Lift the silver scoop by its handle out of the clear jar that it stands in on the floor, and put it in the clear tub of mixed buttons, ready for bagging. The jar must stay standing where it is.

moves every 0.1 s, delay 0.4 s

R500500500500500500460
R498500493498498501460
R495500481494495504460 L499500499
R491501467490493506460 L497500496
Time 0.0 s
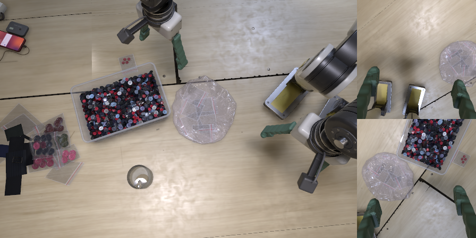C575 R490662345500600500423500564124e502541406 L567655274500600500423500564124e647575256

R489502457488491507460 L495500494
R487502451486490508463 L494500493
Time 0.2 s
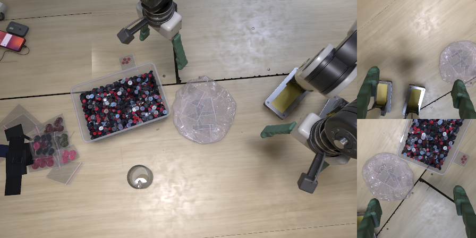C575 R490662343500600499422500563114e502541406 L567655274500600500423500564124e647575256

R487502448485489508500 L493500492
R485502447485489509500 L493500492
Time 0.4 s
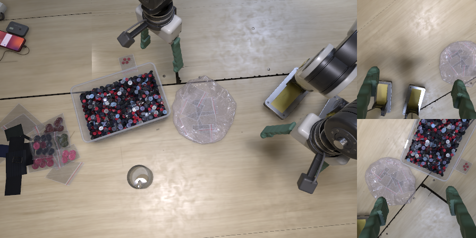C575 R489662339497600494420501560094e502542406 L567655274500600500423500564124e647575256

R485503446485489509500 L493500491
R487503447485489509500e504515482 L493500492
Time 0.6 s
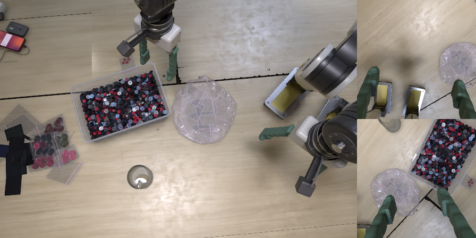C575 R486662326491598482415502552058e504544404 L566655272500600500423500564124e645574255

R486503447485489509500e503515479 L494500493
R487503448485489509500 L495500494
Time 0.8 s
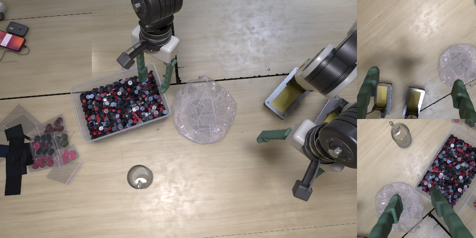C575 R483663318489596473412502547050e505546403 L564655270500600500423500564124e644574255

R488503450485489508500 L497500496
R488502452485490508500 L498500498
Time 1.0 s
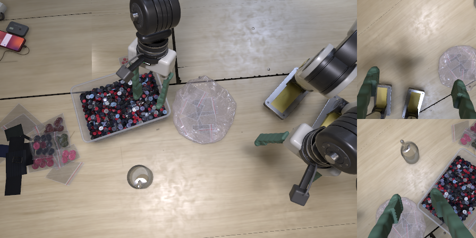C575 R479664303485590460407501537050e506551397 L563655268500600500423500564124e642573254

R489501454486490509500
R491500461487490508500
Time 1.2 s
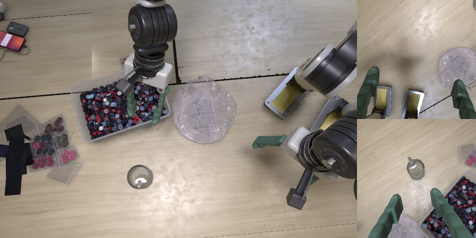C575 R477664295483586451405499531050e506552395 L562655267500600500423500564124e642573253

R492499469489492506500
R495499481493495504500
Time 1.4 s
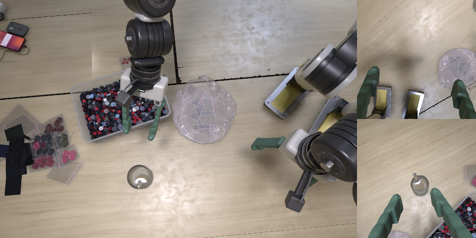C575 R475665284483579441403497524050e507556389 L561655267500600500423500564124e641573253

R499499492497498502500
hold
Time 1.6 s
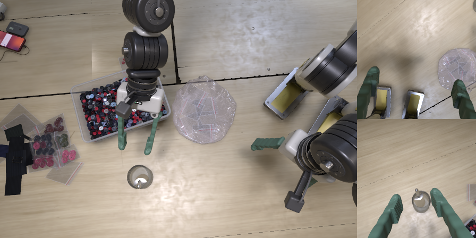C575 R472665274483571432402492517050e508559383 L561655266500600500423500564124e641573253

hold
hold
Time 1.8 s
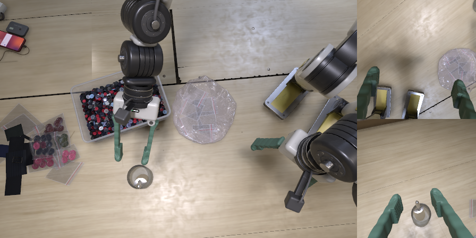C575 R471665269484565426401490512050e509561377 L561655266500600500423500564124e641573253

R500503500 L500502500
R500508501e502508500 L501506501e505509505
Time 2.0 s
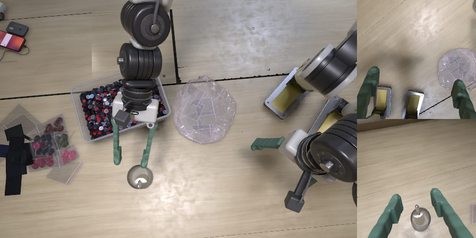C575 R471665268484564425401489511050e509562375 L561655266500600500423500564124e641573253

R500514501e503516501 L501512501e508518509
R501520502e503522503 L501519501e509525508
R500523501e504525501 L500523500500500500500e507526504
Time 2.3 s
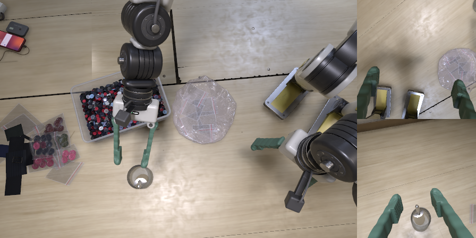C575 R471665268484564425401489511050e509562375 L561655266500600500423500564124e641573253

R500528500e505527498 L501528500e506526502
R500526499500500500500e503526498 L500526500e505525500
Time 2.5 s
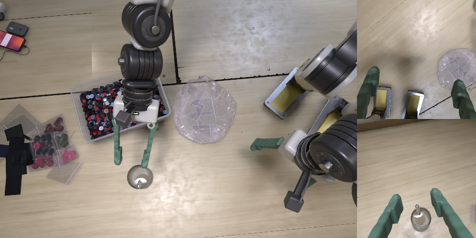C575 R471666268484564425401489511050e509563375 L561656266500600500423500564124e641574253

R501523500e501524501 L500523500e504525500
R499519500e500523504 L500519500e504525500
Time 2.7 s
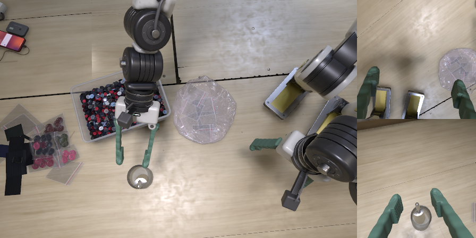C575 R471671268484564425401489511050e510568375 L561660267500600500423500564124e643579255

R500519500e500523504 L500519500e504525500
R500520500e500523503 L500520500e503525500
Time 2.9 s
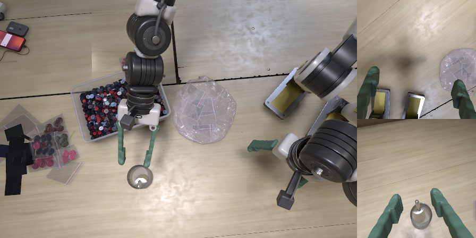C575 R471678268484564425401489511050e511576374 L562668267501600501423500564124e645587256

R500521500e501524502 L500521499e502525499
R500520500e500523503 L500520500e502525500
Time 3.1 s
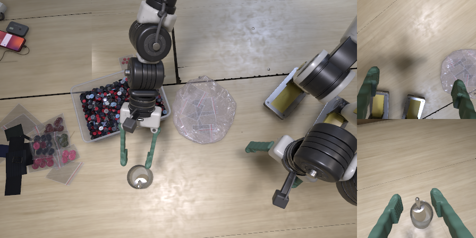C575 R471682268484565425401489511050e511579375 L562671267501600501423500564124e645590256

R500519500e500523503 L499519500e502525500
R499519499e500523503 L499519500e502524499
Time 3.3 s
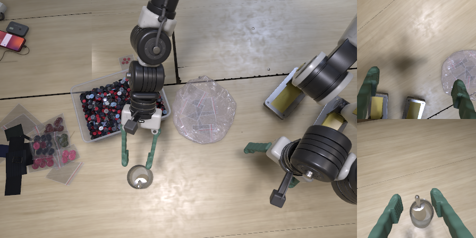C575 R471686268484565425401489511050e511584375 L562675267501600500423500564124e646596256

R500520499e501523501 L500520499e502524498
R500518499e501522502 L500519499e502523498
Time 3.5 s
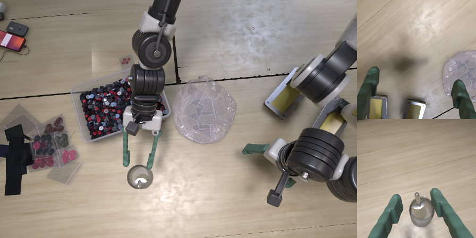C575 R471691268484565425401489511050e512589376 L562680267501600500423500564124e646601256

R500519499e501522502 L500519499e502523497
R499519500e501522501 L499520500e501523497
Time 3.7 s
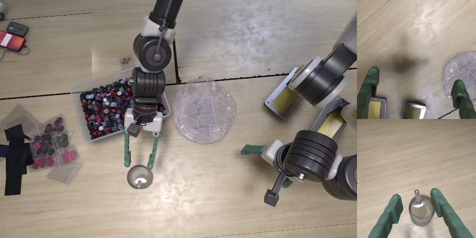C575 R471695268484565425401489511050e512594377 L562684267501600500423500564124e647606256

R500519500e502522501 L499520499e502522497
R499515500e502520503 L499515499e502521498
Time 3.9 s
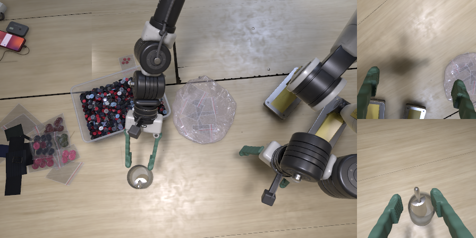C575 R471699268484565425401489511050e512599377 L561689267501600500423500564124e647612255

R500510499e502516504 L500510500e503518498
R499503499e502509502
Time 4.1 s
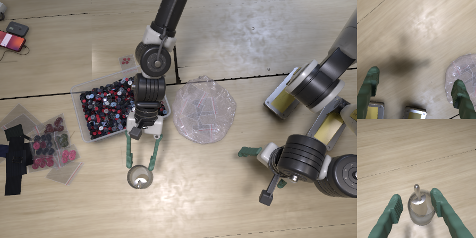C575 R471703268484565425401489511050e512604377 L561693267500600500423500564124e648617255

Re502502500 L500501500
hold
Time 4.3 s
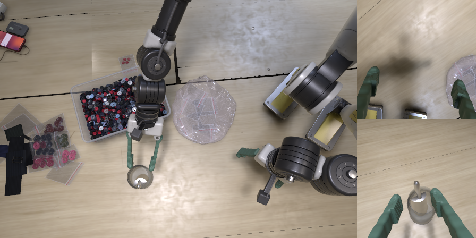C575 R471707268484565425401489511050e512608378 L561697267501600500423500564124e648621254

hold
hold
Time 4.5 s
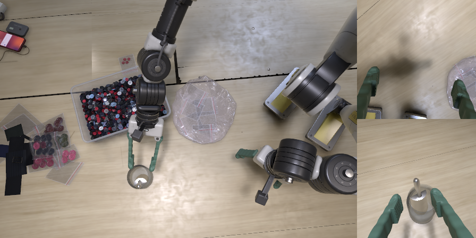C575 R471710268484565425401489511050e513612378 L561699266500600500423500564124e648626254

R499506494
R498512488
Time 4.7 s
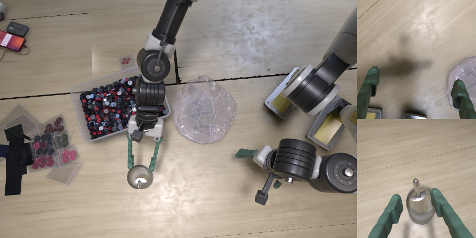C575 R471709268484564425401489511050e513613379 L561699266500600500423500564124e648626254

R496516482500500501500
R496517479
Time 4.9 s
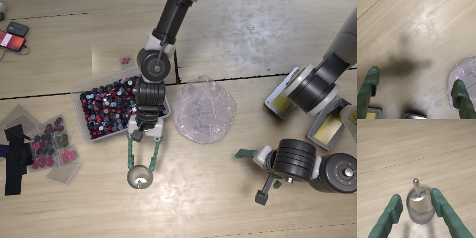C575 R471710268484564425401489511050e513613378 L561700266500600500423500564124e648626254

R495516478
R495514478
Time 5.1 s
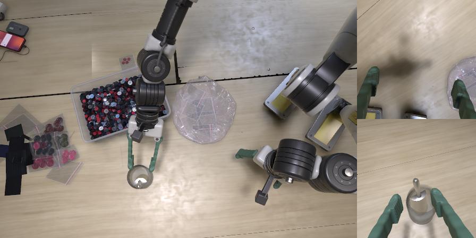C575 R471711267484564425401489511050e513613377 L561700266500600500423500564124e648626254

R497511482
R498507487
